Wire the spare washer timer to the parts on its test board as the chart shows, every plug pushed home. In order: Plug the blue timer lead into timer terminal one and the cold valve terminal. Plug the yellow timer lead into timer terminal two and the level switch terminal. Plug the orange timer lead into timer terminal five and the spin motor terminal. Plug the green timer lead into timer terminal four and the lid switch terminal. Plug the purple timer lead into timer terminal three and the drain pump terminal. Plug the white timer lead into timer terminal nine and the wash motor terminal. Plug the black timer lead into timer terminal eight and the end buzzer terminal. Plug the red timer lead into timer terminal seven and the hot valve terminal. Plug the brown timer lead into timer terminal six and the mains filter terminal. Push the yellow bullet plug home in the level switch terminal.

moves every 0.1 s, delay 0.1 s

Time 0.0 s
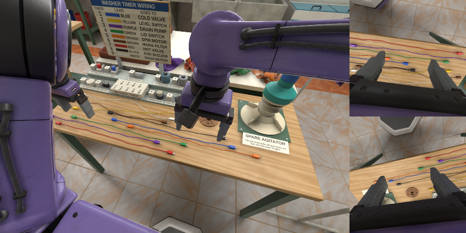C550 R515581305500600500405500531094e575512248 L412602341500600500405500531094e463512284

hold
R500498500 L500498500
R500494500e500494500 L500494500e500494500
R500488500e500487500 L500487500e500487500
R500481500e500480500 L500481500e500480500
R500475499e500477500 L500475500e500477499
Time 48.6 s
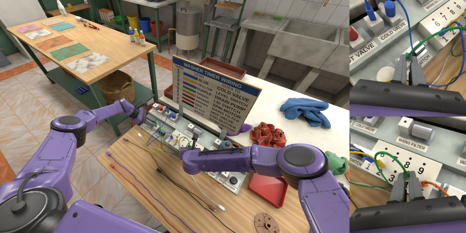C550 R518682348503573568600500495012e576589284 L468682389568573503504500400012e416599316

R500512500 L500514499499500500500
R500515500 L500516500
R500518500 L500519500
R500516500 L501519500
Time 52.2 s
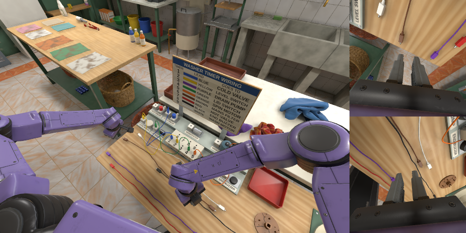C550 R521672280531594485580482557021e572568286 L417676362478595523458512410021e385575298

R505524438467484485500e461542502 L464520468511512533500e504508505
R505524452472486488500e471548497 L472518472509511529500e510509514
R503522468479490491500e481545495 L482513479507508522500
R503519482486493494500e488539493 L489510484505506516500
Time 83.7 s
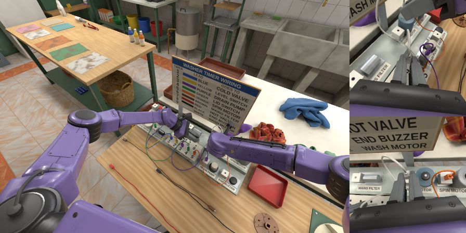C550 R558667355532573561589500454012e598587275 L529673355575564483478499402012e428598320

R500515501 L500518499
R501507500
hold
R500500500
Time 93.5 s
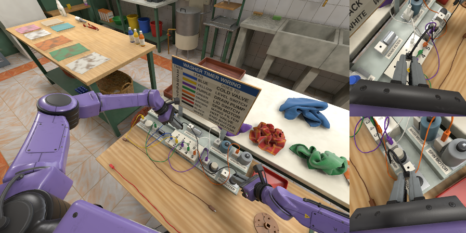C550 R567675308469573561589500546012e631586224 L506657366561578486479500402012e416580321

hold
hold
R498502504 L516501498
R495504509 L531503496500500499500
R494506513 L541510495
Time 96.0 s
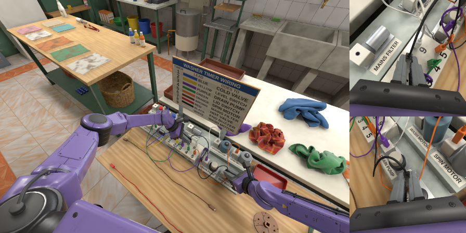C549 R563686319468571563589499546012e627597236 L520686365564575487479501402012e434601322

L499500499500501503500
hold
hold
R500501499499500500510 L499500499500500501510
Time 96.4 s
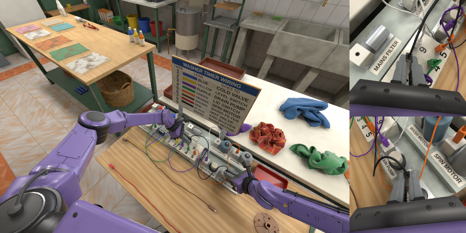C550 R563685317468572561589500546012e626595235 L519685363562577487479500402012e433599321

R500501499499500500506 L499500499500500500506
L500500500
hold
R501492497 L498492501
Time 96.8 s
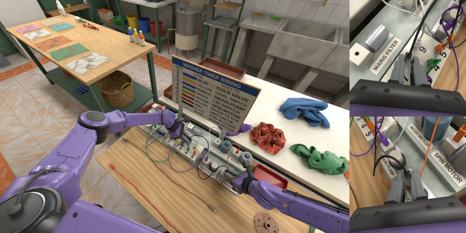C550 R563686317468573561589500546018e626595235 L519686363562577487479500402018e433599321

R504478493 L492478502
R505469488 L487469502
R504469484 L483470501e478476502
R499475478496499496500 L473476498501502504500
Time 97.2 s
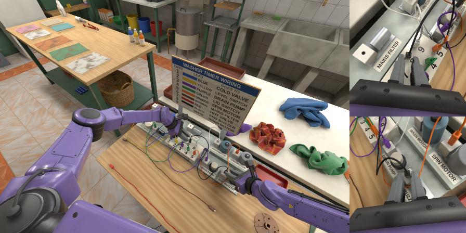C550 R564680314468573561589500546018e628590232 L517680363562577487479500402018e429595321

R494481469488497490500 L458480495504503511500
R487487459480495484503e499471517 L442485491509505520503
R481494451474493479500e493473535 L430491487513507528500
R478499446470492476500e484476554 L423497484515509533500
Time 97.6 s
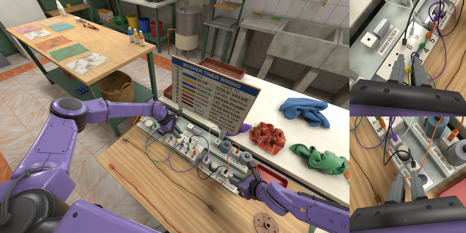C550 R562672304474582551587497549019e630581231 L503672362552585489476503403021e418583321

R478503446469491474500 L421501483515509535500
R478506447469491474500 L421505483515509536500
R478507448469492474500 L421507482516509536500
R477508449469492474500 L421508481516509536500
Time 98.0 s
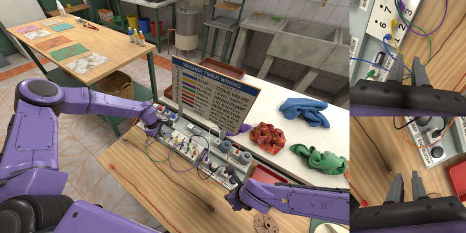C550 R555672286499599516580491560021e622573252 L476672356514599503463508407021e412565319

R476508449469492474500 L422508480517509536500
R475509450469492474500 L423509478517509536500e525486506
R475509451469492474500 L425510477517509536500
R475510452470492475500 L428512475515508534500
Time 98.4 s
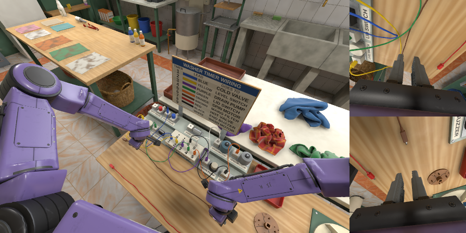C550 R547676267531593481570491571021e598575276 L448675348473593524450507414021e417556319

R476510452470492476500 L431514473514507530500
R476512454476494481500 L440515472511506522500
R477515458486496489500 L452516471506504513500
R480516465 L466516474
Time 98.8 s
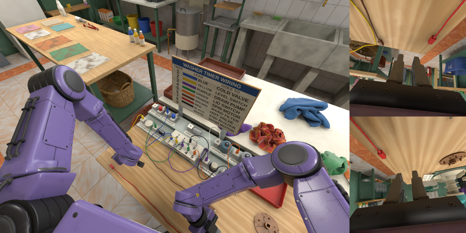C550 R538679250559567455562499579021e570589285 L423680338445572542440501420021e429560323

R486514474 L479514478
R493510484 L489509485
R497506492
L499502498
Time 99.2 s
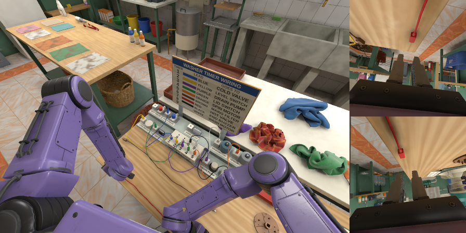C550 R533684240562563453560500580021e562598284 L414685330442569544439500421021e429567324

hold
hold
hold
R501511499 L501510500
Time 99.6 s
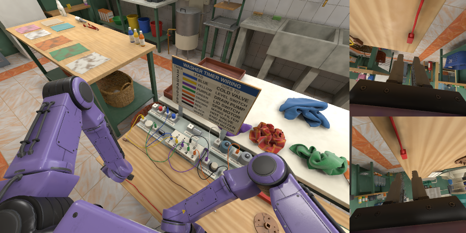C550 R532685239562563453560500580021e562599284 L413685330442569544439500421021e429568324

R502522498500501500500 L501520500501500500500
R501528498 L501527500
R501526499500501499500 L501526501
R500521499 L501521500
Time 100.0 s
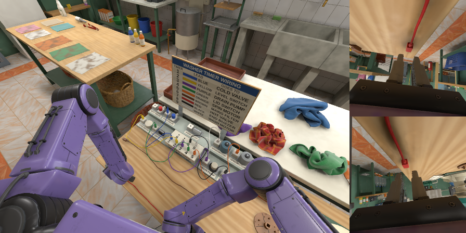C550 R533692238562563452561500579021e561602282 L414692330442568545439500420021e430574325

R501516499 L500515500
R500509500 L500508499
R500504500500500501479 L500503500500500500479
hold
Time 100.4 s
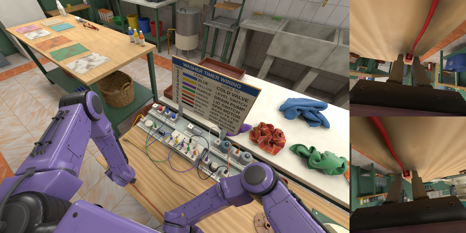C550 R533697238562562452561500579021e559607280 L414698330442568545439500421021e432580325

hold
hold
R500498500 L501498500
R498489502 L502489499
R496477505501501500500 L504477499500499498500
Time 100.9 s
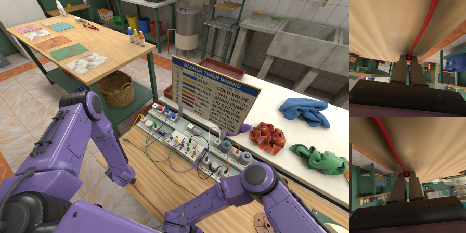C550 R533697238561563452561500579012e559606280 L414697330442568545439500420012e432580325

R494460511506503503500 L509459502503493491500e475456494
R491446518512506505500 L513445506506485484500
R489438529518509508500 L519436515508479477500
R488437539522511509500 L524435525509476473500
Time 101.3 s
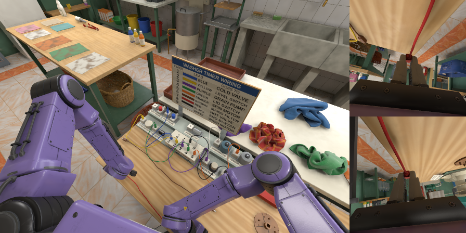C550 R530682243556570456565496576012e564597284 L417682331446574541449511415012e424566323

R488441551524512510500 L529441538510474470500
R487447560525513511500 L532449548510473470500
R487456570525513512500 L535459559511473469500
R487465577526514512500 L536468566511473469500
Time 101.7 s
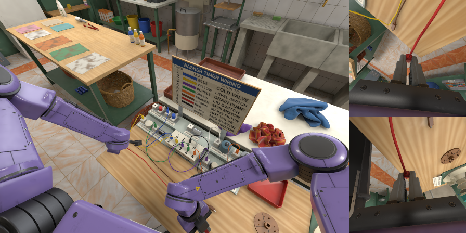C550 R525662262540588472577485562012e577578286 L427661345463586536487534407012e403547308

R488473582527514512500 L535477570511473468500
R488480585528514512500 L534485572511473468500
R488486587529514513500 L533492572511473468500
R488492588529514513500 L533499572511472468500
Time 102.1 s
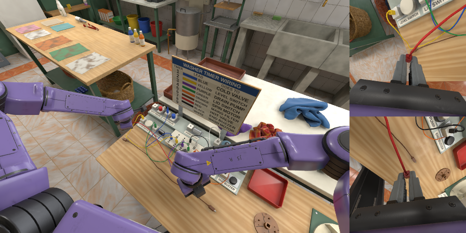C550 R521652291523597498589480541012e585568283 L440653370485591539534542416012e396552305

R489497589530514514500 L533505571512472468500
R490501589530515514500 L533510570512472468500
R490506589530515514500e498525503 L532516568512473468500
R490509586530514513500 L531520565511474468500
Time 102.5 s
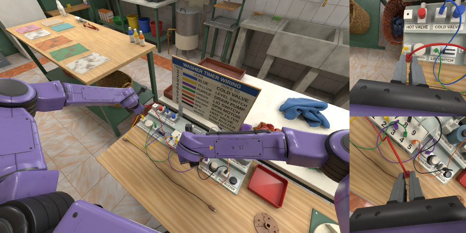C550 R516651322509595530597485517012e587570282 L452655395505587550574530440012e402562312

R492512576527512512500 L526524556510476472500
R494513562522510510500 L521524545509480476500
R497512544516508507500 L514522531507485482500
R498511529512505505500 L509518520505490488500
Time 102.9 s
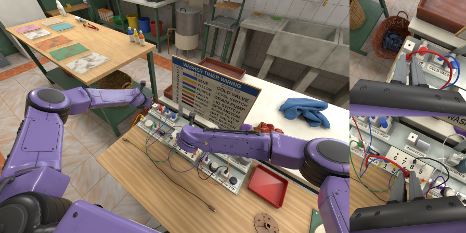C550 R514655348503583556600496500012e584580283 L461662415516577562594507467012e413575319

R499507515 L504512509503494494500
hold
hold
hold
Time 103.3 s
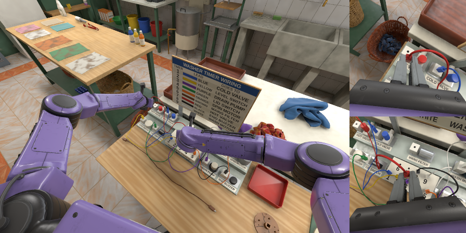C550 R513657354503578563600500496012e582585283 L462666419518573566597500474012e417581321

hold
hold
hold
R501501516500501500500 L502503505
R503503531 L503504510
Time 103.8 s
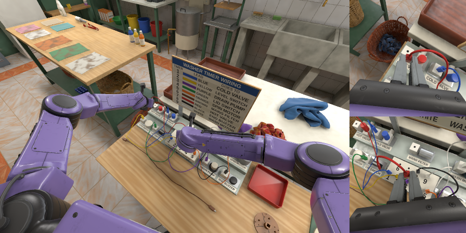C550 R513657354503578563600500496012e582585283 L462666419518573566597500474012e417581321

R504510540 L504506514499500500500
R504519537501500501500 L504507515
R503532527 L504508513
R501540515 L504508511
